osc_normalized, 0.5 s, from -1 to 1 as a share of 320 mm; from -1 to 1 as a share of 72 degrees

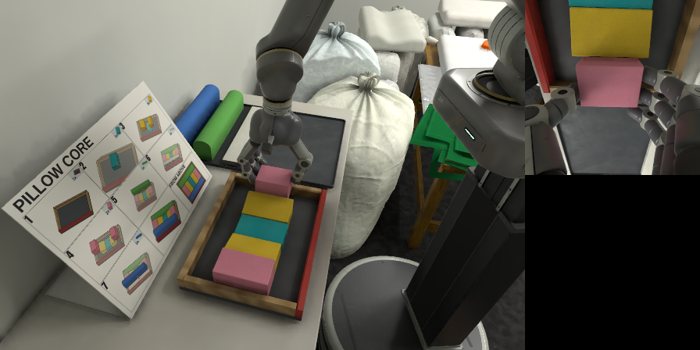R 516 -28 999, 0 0 -100, 94 -35 0, 75, tips 0 -54 176, 30 43 178, 0 44 178, -30 35 177. Base. Camera 597 624 1572, -6 -74 -66, -100 7 2

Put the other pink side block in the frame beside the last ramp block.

[0.000, -0.002, -0.078, 0.000, 0.000, 0.000, 0.22, 0.000, -0.013, 0.002, 0.000, 0.008, 0.003, 0.000, 0.007, 0.000, 0.000, 0.008, 0.000, 0.000, 0.000, 0.000]
